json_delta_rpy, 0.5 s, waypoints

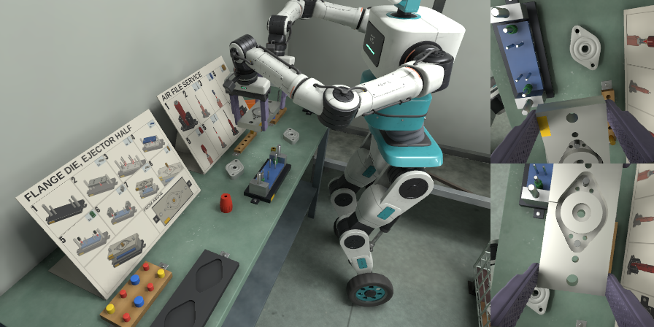R 473 28 174, 7 18 -98, 93 -37 0, 84. L 534 184 175, -7 -18 -98, 93 -37 0, 84. Base. Camera 491 1124 706, 5 -80 -59, -100 -6 -1

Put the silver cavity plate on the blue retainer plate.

{"right": {"position": {"x": -0.3, "y": -2.5, "z": 4.3}, "rotation": {"roll": 0.2, "pitch": -0.4, "yaw": -0.5}, "grip": 0.58}, "left": {"position": {"x": -1.0, "y": -3.0, "z": 4.7}, "rotation": {"roll": -0.1, "pitch": 0.2, "yaw": -0.4}, "grip": 0.58}, "base": {"forward": 0.0, "left": 0.0, "turn_left": 3.2}}
